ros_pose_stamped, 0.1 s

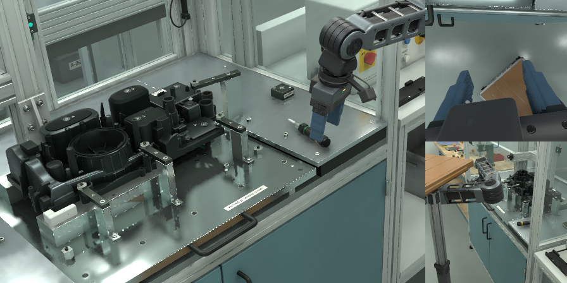R 682 -235 177, 15 -14 -98, -54 -84 4, 66. Camera 766 1138 940, 11 -86 -50, -99 -7 -9
pose: {position: {x: 0.6820, y: -0.2350, z: 0.1766}, orientation: {x: 0.956, y: -0.277, z: 0.090, w: 0.048}}
gripper: {position: 0.0658}

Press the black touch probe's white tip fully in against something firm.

pose: {position: {x: 0.6786, y: -0.2845, z: 0.1558}, orientation: {x: 0.936, y: -0.331, z: 0.108, w: 0.055}}
gripper: {position: 0.0618}
